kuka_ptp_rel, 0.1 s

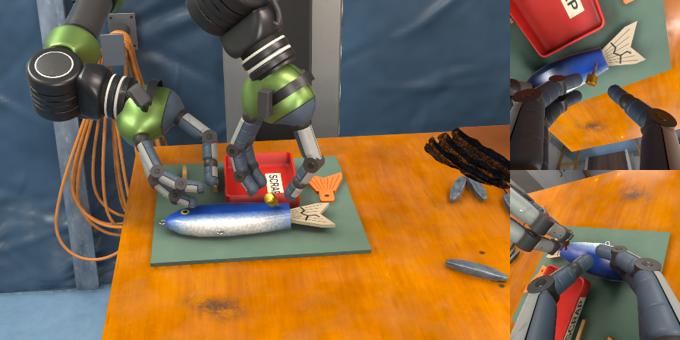R joints 4 16 52 79 -88 20, 592 -50 69, 49 66 -57, 55 -74 -39, 11, tips 0 -11 145, 12 9 147, -12 26 151. L joints -25 27 58 -38 -86 -81, 609 43 76, 4 -6 -100, 36 93 -4, 31, tips 0 24 146, 12 -23 147, -12 -23 147. Torso joints 845. Camera 1411 120 516, -88 -11 -46, -11 99 -3

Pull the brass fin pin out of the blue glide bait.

R: GRIP(3.8)
R: SET_middle({middle_x 0.0, middle_y -2.4, middle_z -0.7})
L: PTP_REL {A1 -0.22, A2 0.06, A3 -0.24, A4 -0.26, A5 -0.18, A6 0.79}
L: GRIP(30.3)
